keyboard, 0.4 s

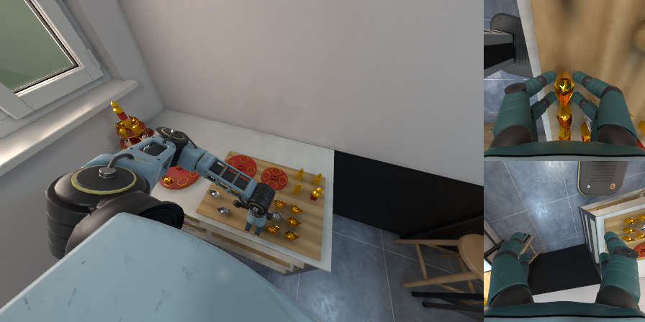R 443 333 -91, 0 100 1, -81 0 59, 112, tips 19 -66 131, 19 66 131, -19 66 131, -19 -66 131. L 54 654 202, 0 100 0, 37 0 93, 24, tips 19 20 130, 19 -20 131, -19 -19 131, -19 20 131. Base. Head 36 52. Camera 1454, 0 79 62, 100 0 0

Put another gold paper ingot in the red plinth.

L> f1 x6 thumb 0 -2 0 index 0 1 0 middle 0 1 0 ring 0 -1 -1
